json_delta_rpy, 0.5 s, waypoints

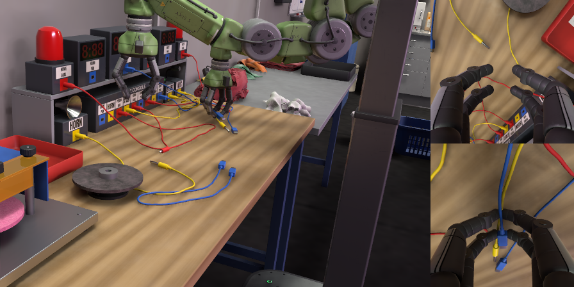R 401 -66 32, 2 0 -100, -55 -84 -1, 0, tips 18 -9 144, 18 5 144, -18 13 145, -18 -13 145. L 439 399 180, 0 0 -100, 87 50 0, 27, tips 19 22 147, 18 -21 146, -18 -21 146, -18 21 146. Base. Camera -148 1423 461, 32 -89 -32, -93 -37 9

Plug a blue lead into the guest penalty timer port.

{"right": {"position": {"x": 24.0, "y": -22.2, "z": 65.3}, "rotation": {"roll": -0.1, "pitch": 0.1, "yaw": -42.7}, "thumb": {"thumb_x": 0.0, "thumb_y": 15.0, "thumb_z": -8.0}, "index": {"index_x": 0.0, "index_y": -20.5, "index_z": -12.0}, "middle": {"middle_x": 0.0, "middle_y": -26.4, "middle_z": -13.3}, "ring": {"ring_x": 0.0, "ring_y": 27.9, "ring_z": -14.1}}, "left": {"position": {"x": -1.0, "y": 0.1, "z": 0.5}, "grip": 0.22, "thumb": {"thumb_x": 0.0, "thumb_y": 0.1, "thumb_z": -0.3}, "index": {"index_x": 0.0, "index_y": -0.8, "index_z": 0.3}, "middle": {"middle_x": 0.0, "middle_y": -0.2, "middle_z": 0.1}, "ring": {"ring_x": 0.0, "ring_y": 0.2, "ring_z": 0.0}}}
